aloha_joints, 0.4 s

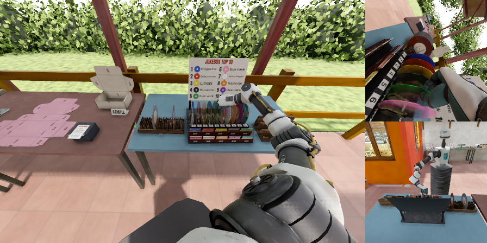R joints 17 67 70 105 -60 -89, 495 -593 173, 48 -15 -87, 58 80 18, 1, tips 15 36 124, 16 59 125, 7 45 65, -10 42 58, -22 41 52. Torso joints 355. Base. Head -32 43. Camera 77 -50 680, 60 -38 -70, -52 -85 1
[0.303, 1.169, 1.225, 1.827, -1.045, -1.552, 0.01, 0.015, 0.036, 0.124, 0.016, 0.059, 0.125, 0.007, 0.045, 0.065, -0.010, 0.042, 0.058, -0.022, 0.041, 0.052, 0.355, 0.000, 0.000, 0.000, -0.550, 0.751]

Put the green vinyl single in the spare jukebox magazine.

[0.307, 1.208, 1.258, 1.841, -1.051, -1.508, 0.02, 0.015, 0.035, 0.124, 0.016, 0.059, 0.126, 0.007, 0.042, 0.072, -0.010, 0.042, 0.064, -0.021, 0.039, 0.059, 0.355, 0.000, 0.000, 0.000, -0.550, 0.751]
